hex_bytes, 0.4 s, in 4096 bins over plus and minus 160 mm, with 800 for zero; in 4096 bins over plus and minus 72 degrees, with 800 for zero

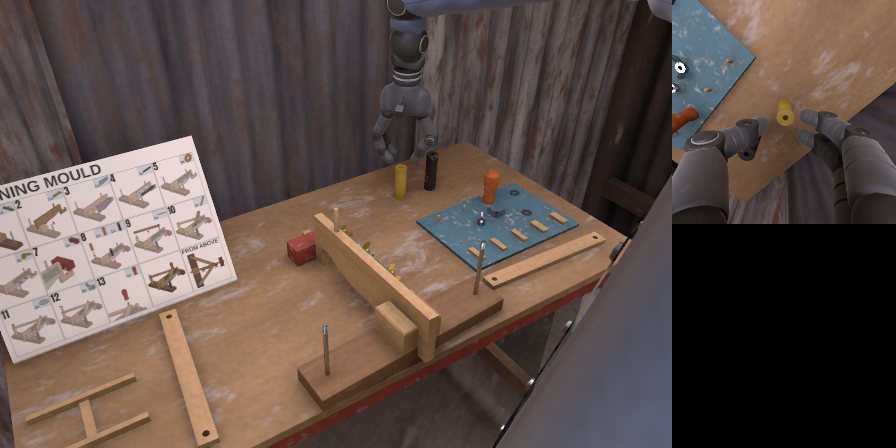R 138 651 1162, 0 100 1, -94 -1 34, 38, tips 0 -31 176, 15 29 178, -15 29 178. Base. Camera 1593, -2 59 81, 100 3 0

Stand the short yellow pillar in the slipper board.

7FD7F79AE80E7F4810C03800800800800800800800800800800800800
